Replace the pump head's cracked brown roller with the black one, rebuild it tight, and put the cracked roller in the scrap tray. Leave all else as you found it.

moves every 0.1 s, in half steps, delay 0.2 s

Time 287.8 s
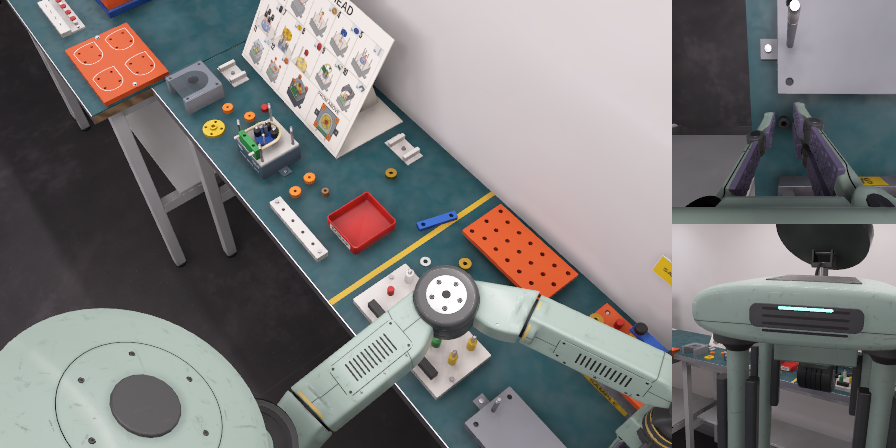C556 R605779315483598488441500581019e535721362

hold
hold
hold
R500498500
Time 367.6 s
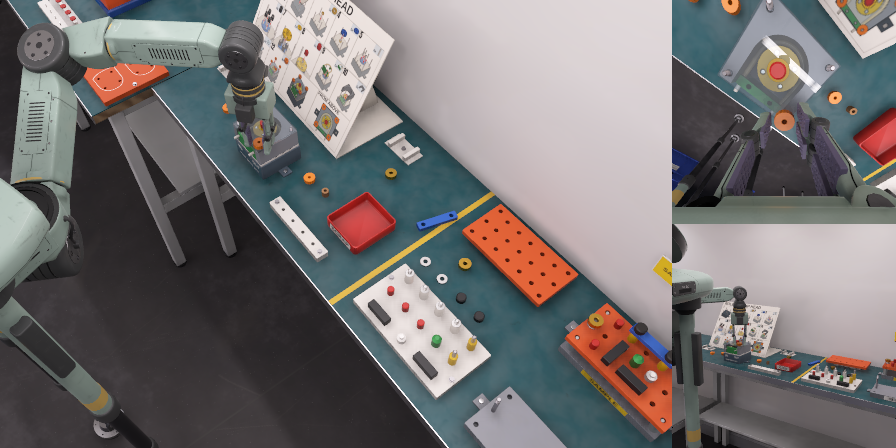C556 R453757476500600500599500486032e364706485

R500500500500392500500
R500500500500398500500e498478490
R500498500500438502500
R500500500500480500500
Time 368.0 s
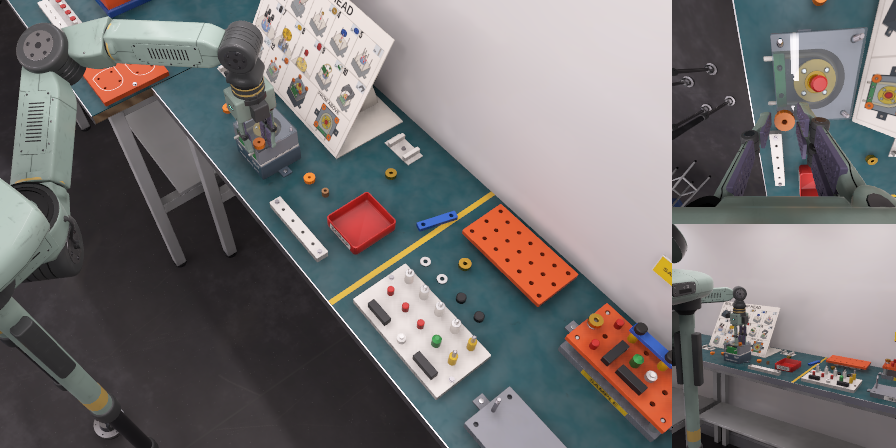C556 R453757476500600500578500563032e363704484

hold
hold
R500500500500500500482
R500500500
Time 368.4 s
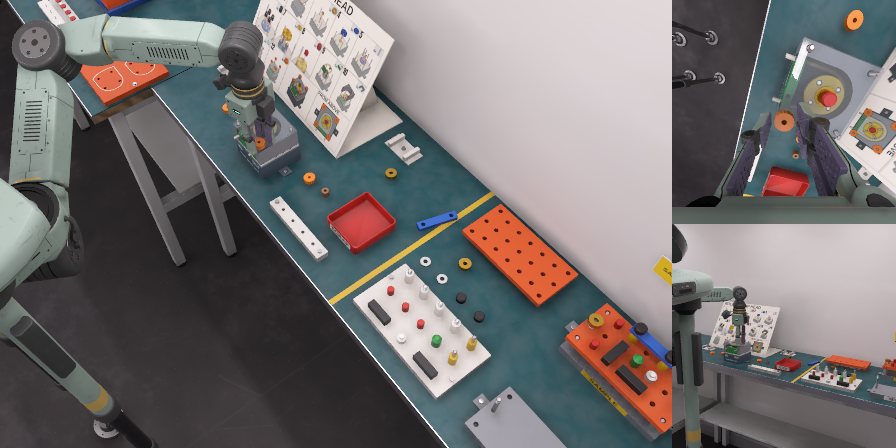C556 R453757476500600500558500582032e363702483

hold
hold
hold
hold
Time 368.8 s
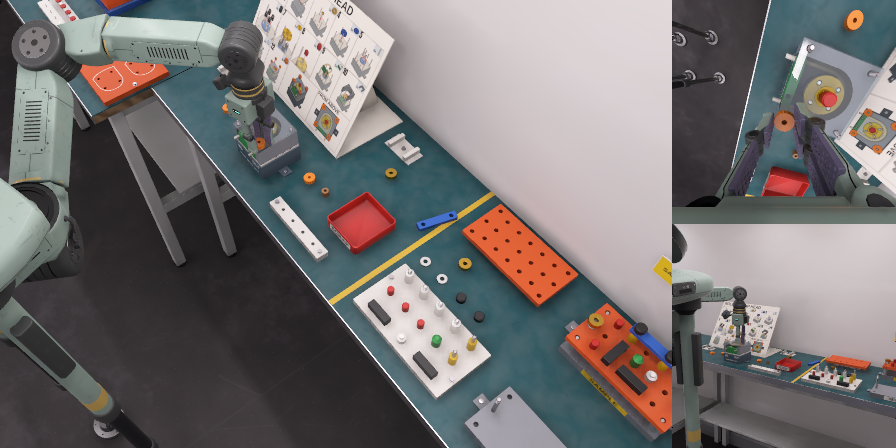C556 R453757476500600500558500582024e363702483

hold
hold
R500500500500508500500
R500500500500546500500
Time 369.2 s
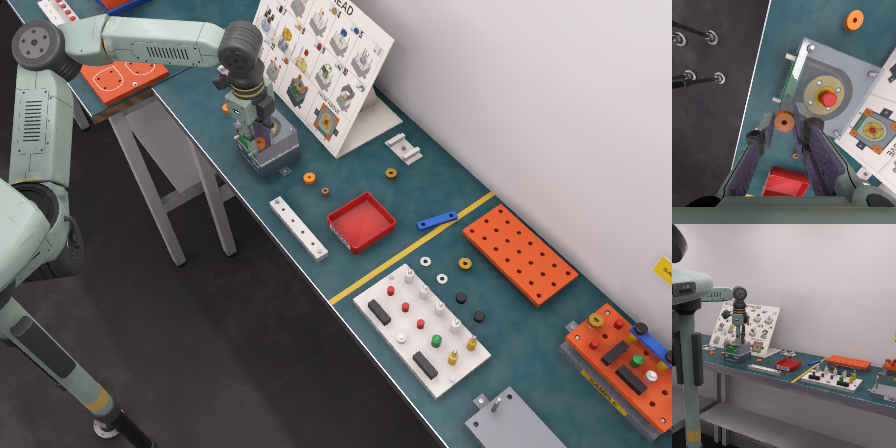C556 R453757476500600500558500582023e363702483

R500500500500586500500
R500500500500606500500
R500500500500606500500
R500500498500606500500
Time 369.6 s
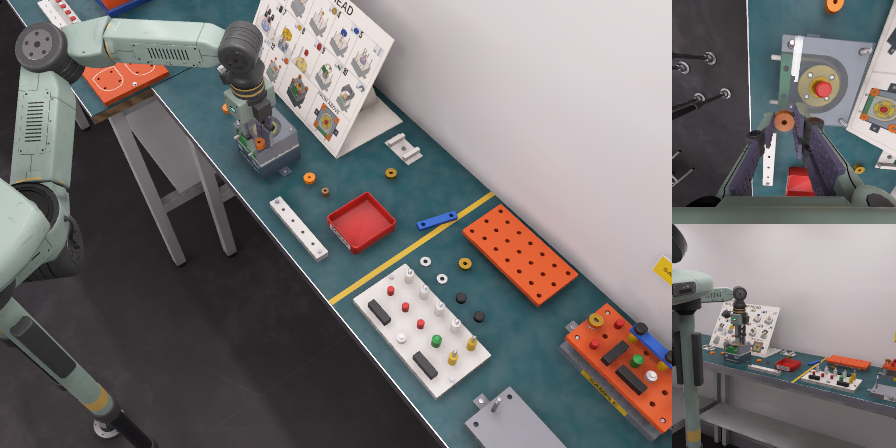C556 R453757476500600500582500557023e363705485

R500500498500608500500e508538513
R500500498500606500500
R500500498500608500500e505510503
R500500498500610500500e500500500
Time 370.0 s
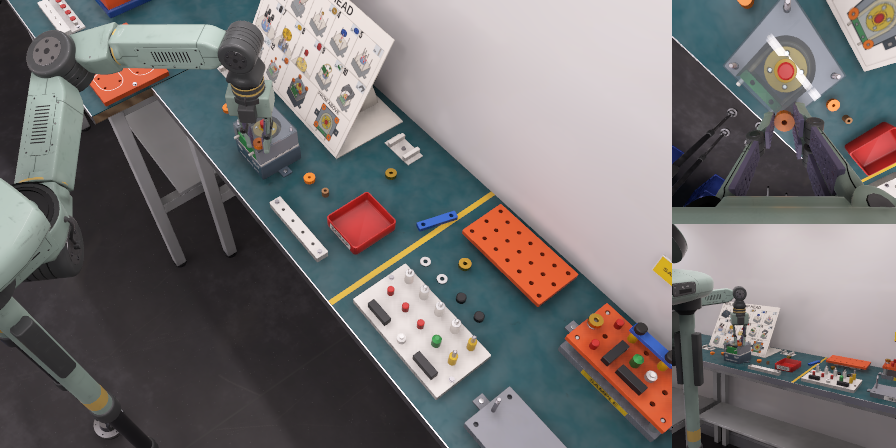C556 R453757476500600500598500480023e365713488

R500500498500608500500e498494498
R500500498498608500500e498494498
R498500498500608500500
R498500498500608500500e500500500
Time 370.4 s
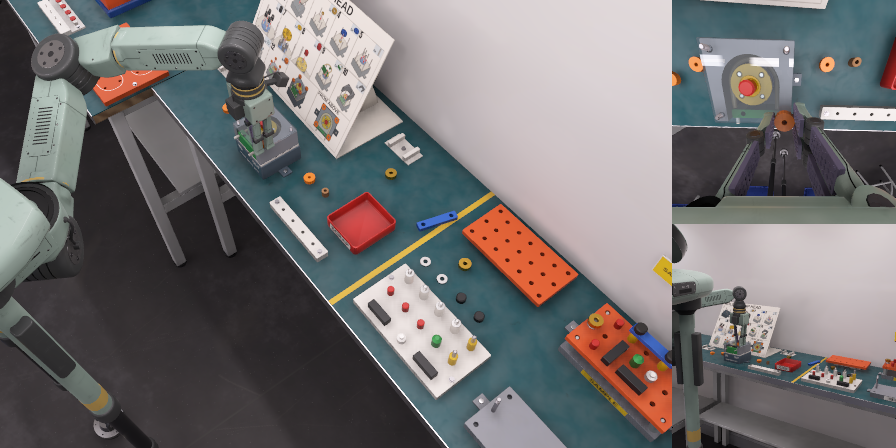C556 R453757476500600500552500415023e365714488

R498500498500608502500
R498500498500604502500e502506502
R498500498500606500500e495490497
R498500498500606500500
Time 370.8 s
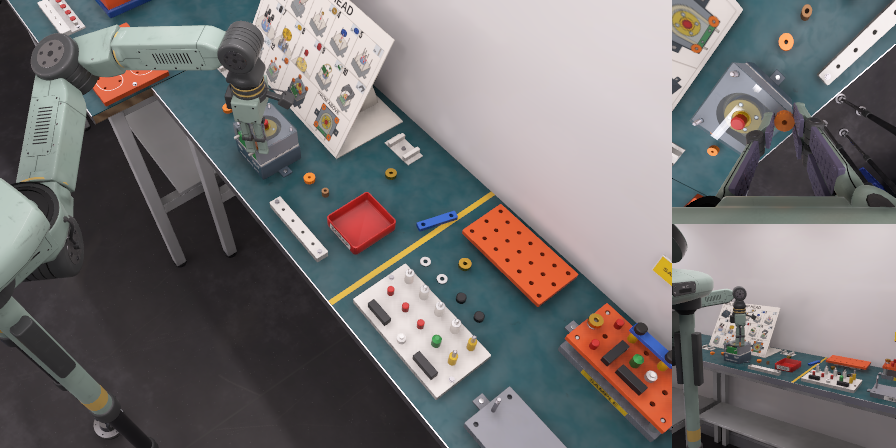C556 R453757476500600500472500404023e366715488

R498500498500608502500e500494498
R498500500500608502500e500494498
R498500500500608500500e500506502
R498500500500606500500e502498500
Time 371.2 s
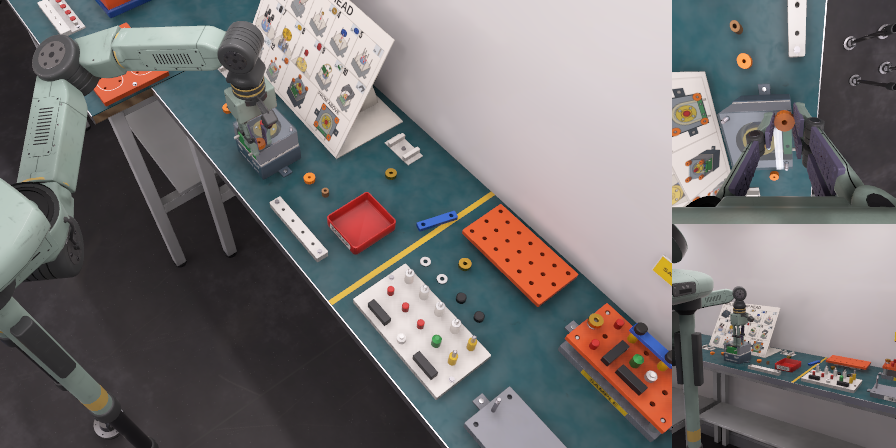C556 R453757476500600500411500454023e365714488

R498500500500610500500
R498500500500610500500e502500500
R500500502500610500500e500492498
R500500502500612500500
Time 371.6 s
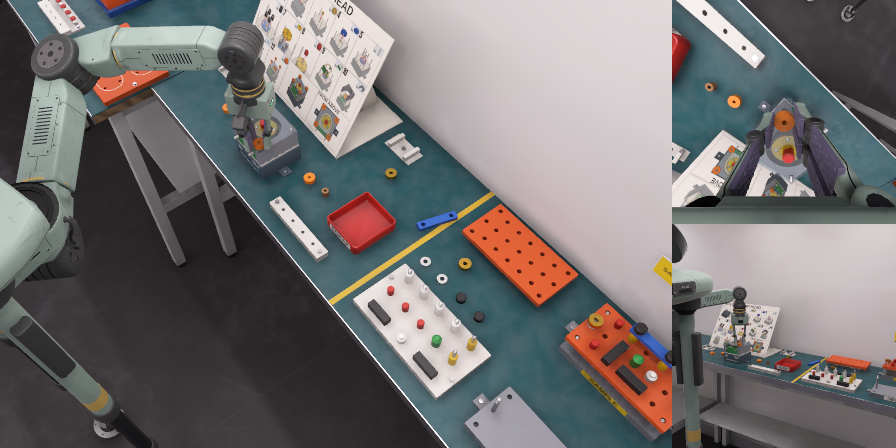C556 R453757476500600500406500533024e366715488

R500500502500604500500
R500500500500566500500
hold
hold
